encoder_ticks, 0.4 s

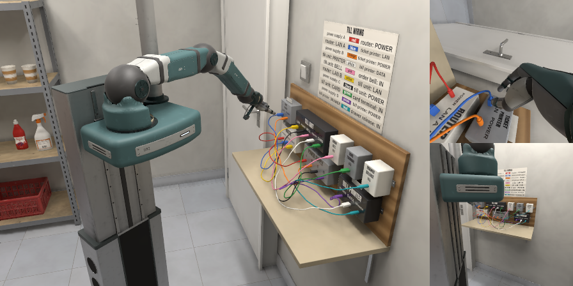R joints -99 82 49 -14 -67, -46 823 1099, 45 68 -57, -83 55 0, 10, tips 15 29 124, 15 64 125, 6 44 75. Torso joints 939. Base. Camera 859 -500 1664, -63 65 -41, 73 68 -3
920,2976,2610,1891,1282,10,15,29,124,15,64,125,6,44,75,939,0,0,2048

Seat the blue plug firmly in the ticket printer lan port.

927,3031,2515,1931,1281,10,15,29,124,15,65,125,6,44,75,939,0,0,2048
